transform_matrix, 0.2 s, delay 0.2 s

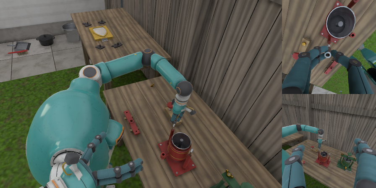R 185 -253 1336, 77 63 -10, 64 -74 21, 126, tips 0 -75 146, 12 74 147, -12 74 147. L 478 106 994, 1 3 -100, -67 -74 -3, 7, tips 0 13 146, 12 -10 147, -12 -13 147. Base. Camera 205 -512 1794, 9 71 -70, 100 -8 5
right matrix: -0.058 0.636 0.770 0.185 0.220 -0.744 0.631 -0.253 0.974 0.206 -0.097 1.336; gripper: 0.126; thumb: 0.000 -0.075 0.146; index: 0.012 0.074 0.147; middle: -0.012 0.074 0.147
left matrix: 0.738 -0.675 0.013 0.478 -0.675 -0.737 0.033 0.106 -0.013 -0.033 -0.999 0.994; gripper: 0.007; thumb: 0.000 0.013 0.146; index: 0.012 -0.010 0.147; middle: -0.012 -0.013 0.147
base: 0.000 0.000 0.000

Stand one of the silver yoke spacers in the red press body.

right matrix: -0.058 0.636 0.769 0.186 0.220 -0.744 0.631 -0.252 0.974 0.206 -0.097 1.336
left matrix: 0.739 -0.674 0.011 0.478 -0.674 -0.738 0.039 0.106 -0.018 -0.036 -0.999 0.970; gripper: 0.000; thumb: 0.000 0.005 0.142; index: 0.012 -0.005 0.145; middle: -0.012 -0.005 0.143
